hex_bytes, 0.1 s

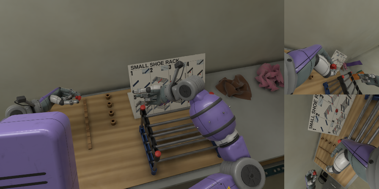R 3 613 503, -97 20 12, 23 90 37, 21, tips 15 22 124, 15 73 126, 6 44 74, -10 41 66. L -244 672 523, 99 10 -5, -3 -14 -99, 10, tips 15 -28 124, 16 -62 125, 7 -45 63, -10 -43 56. Base. Camera 982, 2 77 63, 100 -3 0

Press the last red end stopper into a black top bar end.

7B378B8A990484C8F5C688008008008008008008008008008008008008D287E8FC7C58E384EFFF800800800800800800800800800800800800800800800
